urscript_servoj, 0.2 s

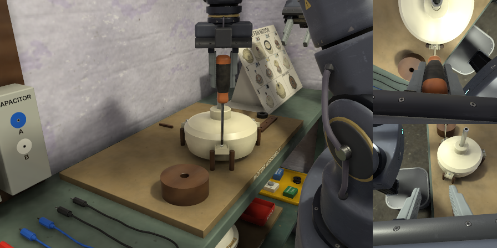R joints 72 9 37 97 15 90 -127, 330 -341 277, 1 70 -71, 100 0 1, 46. L joints -37 34 6 95 -20 67 -10, 385 -36 228, 0 1 -100, -89 -46 0, 29. Torso joints 542. Base. Camera 60 577 405, 53 -77 -37, -83 -56 -3
servoj([1.2511, 0.1633, 0.6378, 1.6935, 0.2545, 1.5625, -2.2162]) # right
rq_move(147) # right
servoj([-0.6413, 0.5923, 0.1110, 1.6547, -0.3519, 1.1704, -0.1668]) # left
rq_move(188) # left
set_torso([0.542])
set_base([0.000, 0.000, 0.0000])

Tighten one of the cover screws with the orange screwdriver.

servoj([1.2507, 0.1631, 0.6380, 1.6923, 0.2545, 1.5637, -2.2152]) # right
servoj([-0.5548, 0.5992, 0.2264, 1.6703, -0.4145, 1.1675, -0.6198]) # left
rq_move(254) # left
